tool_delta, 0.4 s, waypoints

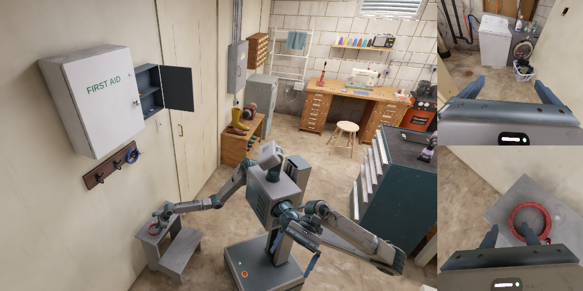R -455 1499 1087, -46 87 -19, -38 0 92, 52. L 234 743 420, -60 38 -70, -79 -11 61, 110. Camera 2051, 0 56 83, 100 0 0

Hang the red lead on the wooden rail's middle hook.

R497499524 L500500500500500500500
